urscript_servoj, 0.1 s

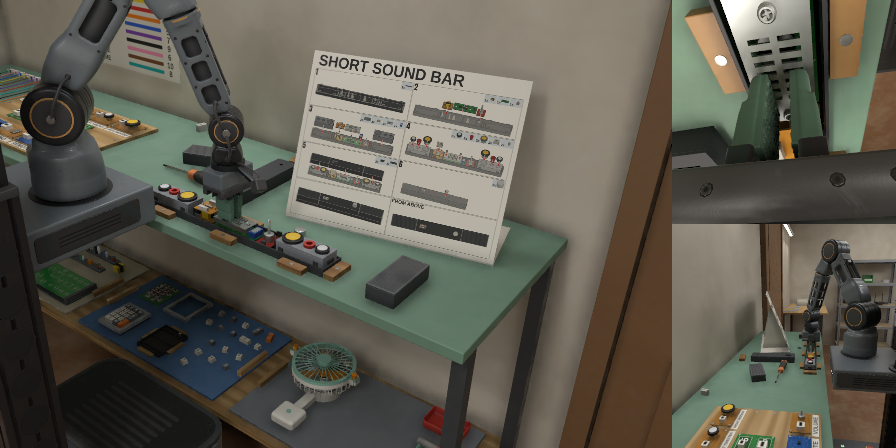R joints 45 25 136 0 20 43, 277 -220 42, 0 0 -100, -100 -3 0, 12. Torso joints 483. Base. Camera -635 -1152 695, 72 52 -46, 60 -80 4
servoj([0.7922, 0.4323, 2.3720, 0.0032, 0.3411, 0.7451])
rq_move(223)
set_torso([0.483])
set_base([0.000, 0.000, 0.0000])

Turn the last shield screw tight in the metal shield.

servoj([0.7668, 0.4382, 2.3601, -0.0032, 0.3472, 0.2556])
set_base([0.000, 0.000, 0.0003])
